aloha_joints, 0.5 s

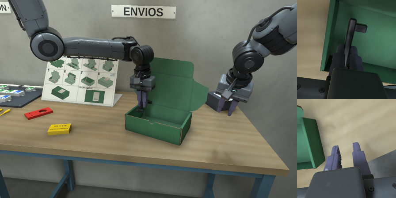R joints 19 76 -68 118 -24 -33 104, 332 -331 160, 35 13 -93, -1 -99 -14, 24. L joints 12 3 -40 83 -65 -83 107, 353 -4 105, 8 1 -100, 4 -100 -1, 11. Torso joints 719. Base. Camera -318 -326 435, 84 37 -38, 42 -91 3
[0.205, 0.054, -0.701, 1.453, -1.141, -1.446, 1.876, 0.12, 0.330, 1.332, -1.194, 2.066, -0.419, -0.571, 1.823, 0.26, 0.719, 0.000, 0.000, 0.000]

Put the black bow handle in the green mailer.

[0.339, -0.053, -0.851, 1.266, -0.993, -1.389, 1.816, 0.01, 0.330, 1.333, -1.194, 2.065, -0.419, -0.569, 1.823, 0.26, 0.719, 0.000, 0.000, 0.000]
